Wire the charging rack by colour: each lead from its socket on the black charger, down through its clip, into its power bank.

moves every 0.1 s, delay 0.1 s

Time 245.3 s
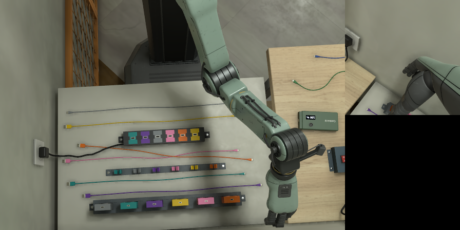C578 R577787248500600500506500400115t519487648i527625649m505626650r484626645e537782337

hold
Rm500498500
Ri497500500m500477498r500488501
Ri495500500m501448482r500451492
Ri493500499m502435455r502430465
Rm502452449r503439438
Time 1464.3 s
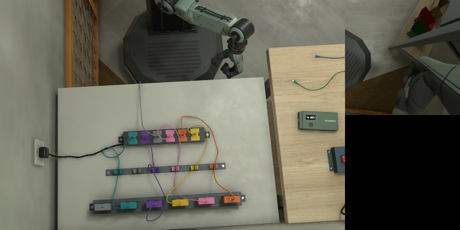C578 R548883378434572481575561473009t522536628i523577631m508552590r486548580e498851440

hold
hold
R500506501497502503500
R498513502494506506500
R492520499490512509500
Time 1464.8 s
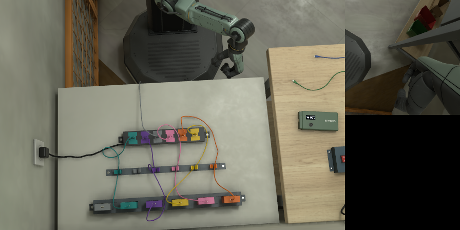C578 R548886378430568481570563467009t522536628i523577631m508552590r486548580e498850440

R485524494487517511500
R476524486485522509500
R467522478484525507500
R460521475484525506500
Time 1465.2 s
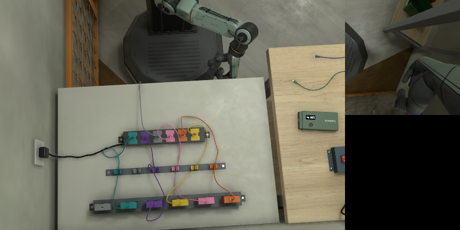C578 R539894374417556491549562439009t522536628i523577631m508552590r486548580e498850439

R456521474482524506500
R454522475480522507500
R454523477479521509500
R454523478477519510500
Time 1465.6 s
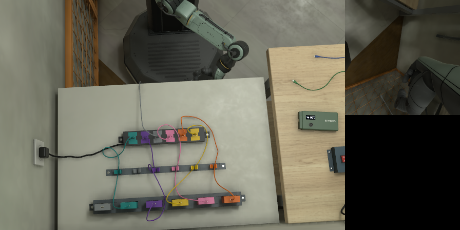C578 R516905363411545511509541409009t522536628i523577631m508552590r486548580e500851439

R455521478477518510500
R455518479478518508500
R456514482480517506500
R465509487484513504500
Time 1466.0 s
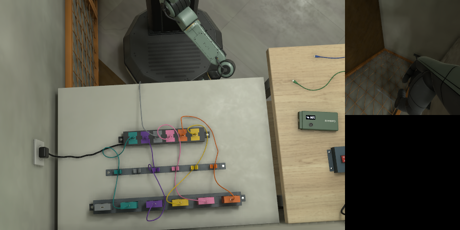C578 R499912355410539522482513403009t522536628i523577631m508552590r486548580e505851434

R476505491490508502500
R488502496495503501500
R496500499
hold
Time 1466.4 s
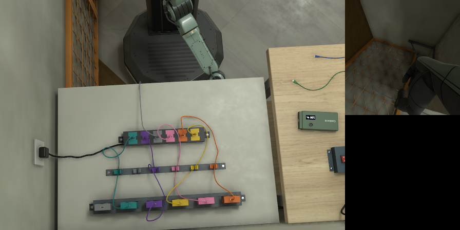C578 R490914352412539527471500404009t522536628i523577631m508552590r486548580e506851432

hold
hold
R500495500e501494499
R500487500e501486499
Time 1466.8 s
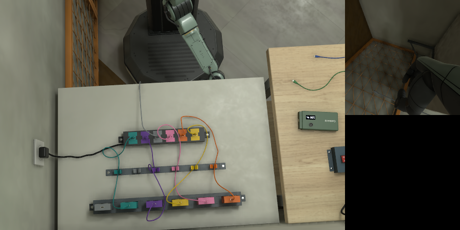C578 R490912352412539526471500404009t522536628i523577631m508552590r486548580e506850432

R500482500e501481499
R500482500e501481499
R500486500e501486499
hold
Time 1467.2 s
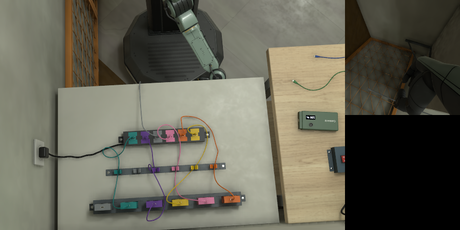C578 R490905352412539526471500404009t522536628i523577631m508552590r486548580e506842432

hold
hold
hold
hold
B495500500
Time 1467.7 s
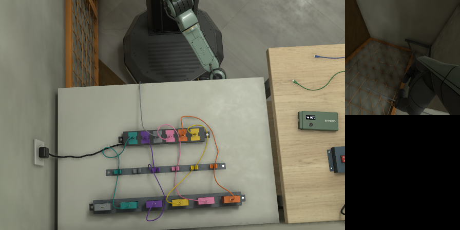C578 R490905352412539526471500404009t522536628i523577631m508552590r486548580e506842432

B484500500
R500499501 B470500499
B460500499
B456500499
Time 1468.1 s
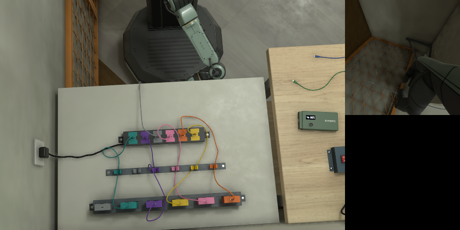C578 R489905364412539527471500404009t522536628i523577631m508552590r486548580e505842444

B458500499
B466500499
B479500499
hold
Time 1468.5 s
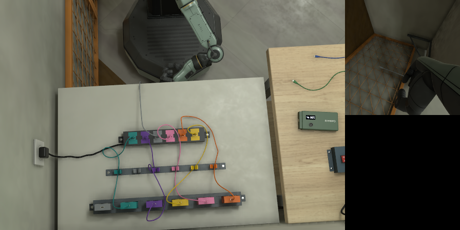C578 R488905379412539526471500404009t522536628i523577631m508552590r486548580e504842459

hold
hold
R500500500500501500500
hold
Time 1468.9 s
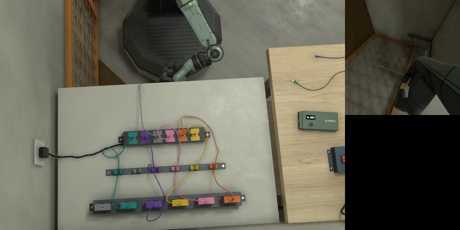C578 R488905379412539527470500404009t522536628i523577631m508552590r486548580e504842459

hold
hold
R499504496502498498500
R498508492504495496500
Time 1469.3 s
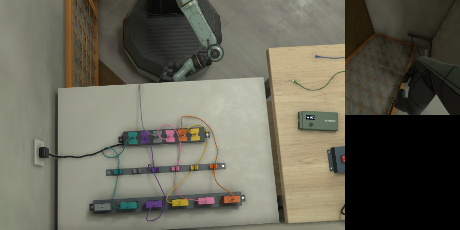C578 R488906378412540527472501404009t522536628i523577631m508552590r486548580e504842459

R497514487506490494500
R495521483508486492500
R494527480509482490500
R494531478510479490500
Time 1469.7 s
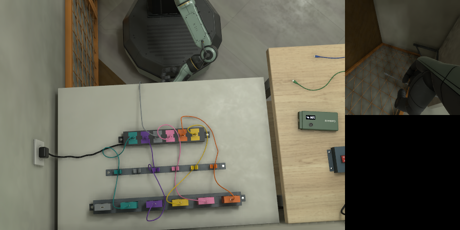C578 R486915370413547515492515402009t522536628i523577631m508552590r486548580e502842461

R494533481509478490500
R495533485507478490500
R497530489505478490500
R499527492503478490500
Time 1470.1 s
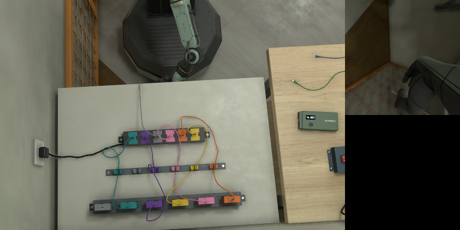C578 R484930362419558494526526407009t522536628i523577631m508552590r486548580e501842464

R501524494500478491500
R501521497497479492500
R499520501495481493500
R497519503494484495500
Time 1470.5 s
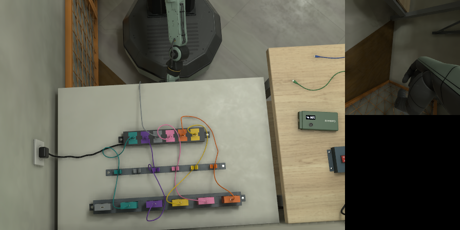C578 R484940359432566469555519419009t522536628i523577631m508552590r486548580e502842468

R495516505493488497500
R496514508494490498500
R497513510494491499500
R494510512491492501500
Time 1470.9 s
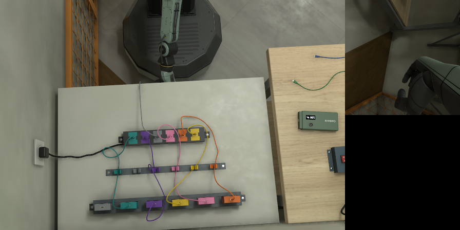C578 R483947362442564450570509429009t522536628i523577631m508552590r486548580e503842468

R491504513487493503500
R487493512484494506500
R486482508483495509500
R486475504485497510500
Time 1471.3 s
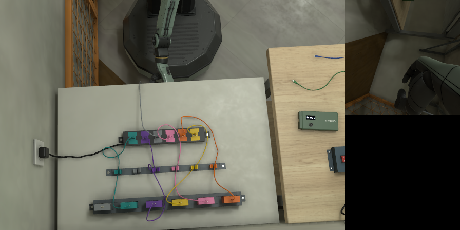C578 R478943366442547434575500434009t522536628i523577631m508552590r486548580e504842469

R486473501487499510500
R489477498490500508500
R493483498494500505500
R497491499
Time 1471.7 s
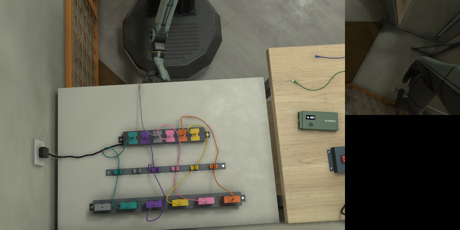C578 R473932365438529427576499435009t522536628i523577631m508552590r486548580e506841471

hold
hold
hold
R498501497t500503500i500497500
R495503494t500503499i500497499m500500499r500500499
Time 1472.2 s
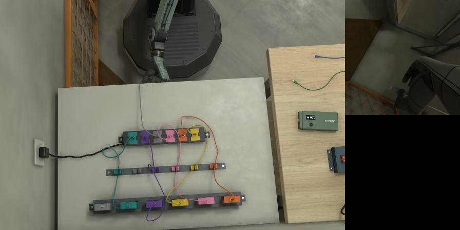C578 R473932365438529427576499435009t522536628i523577631m508552590r486548580e506841471

R492505490t500501500i500499500r500500499
R489506487i500499500r500500499
R489506488500500501500t501504498i501494497m500500498r500500498
R491504490t500499500i500499500m500500501r500500501
